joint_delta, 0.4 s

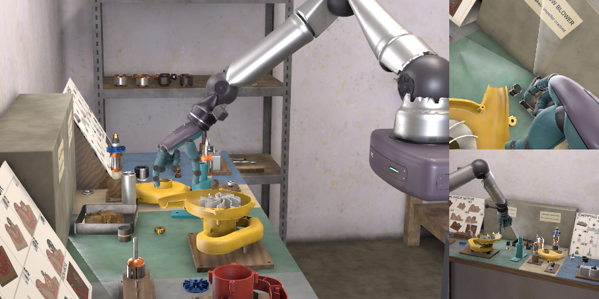R joints 75 62 49 94 -41 17 -21, 526 -291 141, -1 1 -100, 100 7 -1, 51, tips 15 2 124, 15 92 125, 6 44 74, -10 40 66, -21 39 60. Torso joints 834. Base. Camera 684 1329 604, -16 -96 -23, -99 16 1

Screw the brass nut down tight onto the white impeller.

R485755695195500867014501t501499500i500501500m500500500r500500500l500500500 B500500500
